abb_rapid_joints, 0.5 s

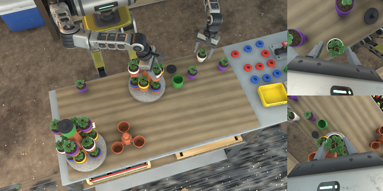R joints 110 -4 -96 65 -71 72 8, 489 137 239, 17 30 -94, 87 -50 0, 53. L joints 74 98 -85 106 -78 63 -42, 361 451 72, 24 -24 -94, -71 -70 0, 72. Torso joints 364. Base. Camera 1114 -66 1325, -43 10 -90, 27 96 -3
T_ROB_R: MoveAbsJ [110.2,-3.5,-96.2,64.9,-71.0,72.1,7.9], vmax, fine, tool0;
T_ROB_R: g_MoveTo 53.1;
T_ROB_L: MoveAbsJ [73.6,98.2,-85.0,106.0,-77.9,63.2,-41.7], vmax, fine, tool0;
T_ROB_L: g_MoveTo 71.6;
Set_torso [364.3];
Set_base [0.0,0.0,0.0];

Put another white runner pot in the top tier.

T_ROB_R: MoveAbsJ [109.5,-3.4,-96.7,65.6,-71.7,71.2,8.3], vmax, fine, tool0;
T_ROB_R: g_MoveTo 66.1;
T_ROB_L: MoveAbsJ [72.7,97.8,-85.9,105.6,-78.1,61.4,-42.0], vmax, fine, tool0;
T_ROB_L: g_MoveTo 48.6;
